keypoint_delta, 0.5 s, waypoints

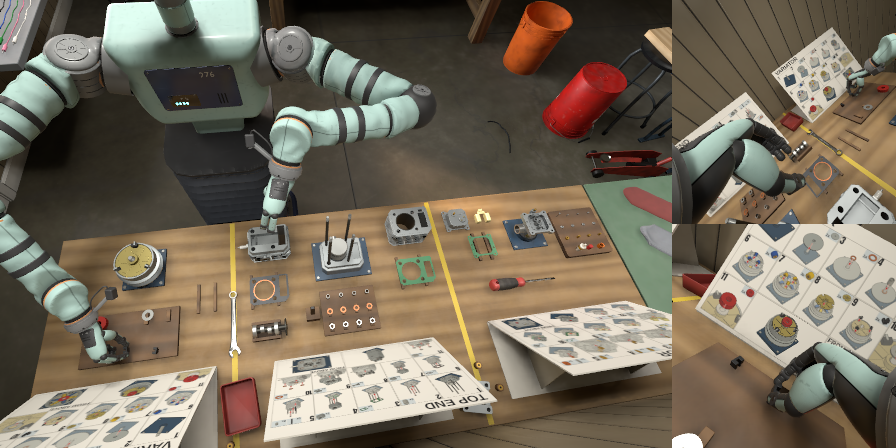R -476 929 105, 31 95 -1, 14 -6 -99, 4, tips 12 26 104, 16 49 105, 6 37 58. L -119 686 355, -26 97 1, 3 0 100, 30, tips 13 -18 105, 18 -61 105, 4 -60 105. Base. Camera 965, 4 89 44, 100 -5 0

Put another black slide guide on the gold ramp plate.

R485461568476500537497501557t502516495i500485493m500500497 L499500501501499504501499495t500500500i500500500m500499500 B500500500
